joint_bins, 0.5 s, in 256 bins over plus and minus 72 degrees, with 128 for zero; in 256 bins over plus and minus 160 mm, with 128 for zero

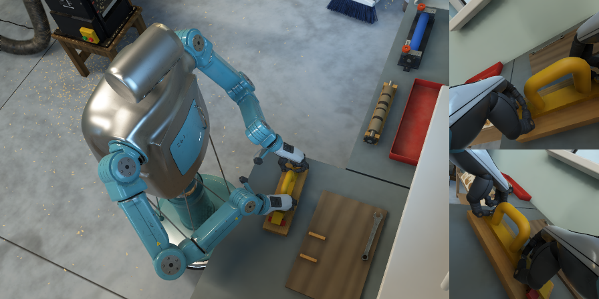R joints 48 36 -65 110 30 -59 48, 471 -68 32, -4 17 -98, 91 40 4, 2, tips 17 34 106, 18 59 108, 6 43 74. L joints 29 17 -48 113 -5 -89 68, 471 74 32, 8 -16 -98, -96 -26 -4, 3, tips 18 -34 107, 18 -60 108, 6 -43 74. Torso joints 288. Base. Camera 740 -649 1473, -32 43 -84, 92 36 -16

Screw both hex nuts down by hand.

117 116 134 134 95 98 166 0 129 130 126 129 126 126 128 128 125 132 141 128 129 154 150 102 0 129 124 126 129 131 126 128 128 125 128 128 128 128
